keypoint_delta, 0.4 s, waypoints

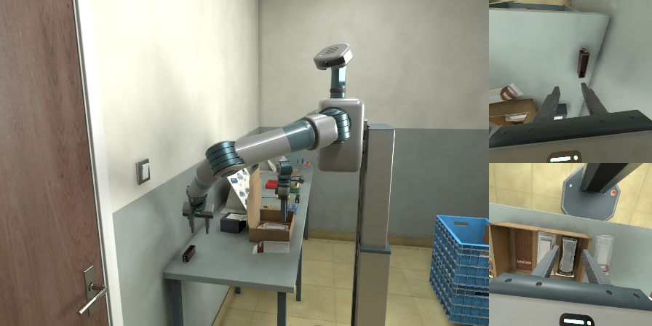R 194 648 1668, 0 100 0, -22 0 -97, 60. L -209 622 1457, -5 86 51, -100 -8 5, 54. Base. Camera 775, 0 21 98, 100 1 0

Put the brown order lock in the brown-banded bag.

R500499499502501501502501501 L423548482520502510517503486 B500500500
